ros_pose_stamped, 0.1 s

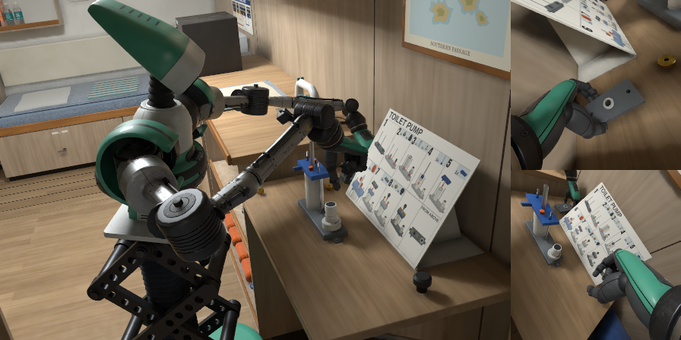R 490 -142 1043, 0 -1 -100, 65 76 -1, 10, tips 15 29 124, 15 65 125, 7 43 74, -10 40 66, -22 39 59. L 601 374 818, 0 -1 -100, -53 85 -1, 50, tips 15 -14 124, 24 -79 125, 6 -79 125, -10 -40 59, -21 -40 54. Base. Camera 434 -1132 1550, -13 90 -42, 99 9 -10
right_pose: {position: {x: 0.4898, y: -0.1420, z: 1.0430}, orientation: {x: -0.344, y: -0.939, z: 0.003, w: 0.000}}
right_gripper: {position: 0.0102}
right_thumb: {thumb_x: 0.0150, thumb_y: 0.0290, thumb_z: 0.1243}
right_index: {index_x: 0.0153, index_y: 0.0650, index_z: 0.1252}
right_middle: {middle_x: 0.0065, middle_y: 0.0434, middle_z: 0.0738}
right_ring: {ring_x: -0.0099, ring_y: 0.0403, ring_z: 0.0660}
right_little: {little_x: -0.0217, little_y: 0.0390, little_z: 0.0594}
left_pose: {position: {x: 0.6012, y: 0.3740, z: 0.8181}, orientation: {x: -0.274, y: 0.962, z: -0.004, w: 0.000}}
left_gripper: {position: 0.0501}
left_thumb: {thumb_x: 0.0154, thumb_y: -0.0141, thumb_z: 0.1244}
left_index: {index_x: 0.0242, index_y: -0.0791, index_z: 0.1253}
left_middle: {middle_x: 0.0063, middle_y: -0.0794, middle_z: 0.1248}
left_ring: {ring_x: -0.0101, ring_y: -0.0402, ring_z: 0.0588}
left_little: {little_x: -0.0212, little_y: -0.0398, little_z: 0.0536}
base: {forward: 0.0000, left: 0.0000, turn_left: 0.000}

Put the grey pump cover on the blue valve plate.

right_pose: {position: {x: 0.4898, y: -0.1420, z: 1.0431}, orientation: {x: -0.344, y: -0.939, z: 0.003, w: 0.000}}
right_gripper: {position: 0.0096}
right_thumb: {thumb_x: 0.0150, thumb_y: 0.0291, thumb_z: 0.1243}
right_index: {index_x: 0.0147, index_y: 0.0651, index_z: 0.1250}
right_middle: {middle_x: 0.0065, middle_y: 0.0435, middle_z: 0.0739}
right_ring: {ring_x: -0.0099, ring_y: 0.0404, ring_z: 0.0655}
right_little: {little_x: -0.0215, little_y: 0.0390, little_z: 0.0594}
left_pose: {position: {x: 0.6005, y: 0.3738, z: 0.8347}, orientation: {x: -0.266, y: 0.964, z: -0.008, w: 0.000}}
left_gripper: {position: 0.0355}
left_thumb: {thumb_x: 0.0180, thumb_y: -0.0435, thumb_z: 0.1175}
left_index: {index_x: 0.0226, index_y: -0.0630, index_z: 0.1223}
left_middle: {middle_x: 0.0059, middle_y: -0.0648, middle_z: 0.1209}
left_ring: {ring_x: -0.0100, ring_y: -0.0412, ring_z: 0.0571}
left_little: {little_x: -0.0210, little_y: -0.0405, little_z: 0.0528}
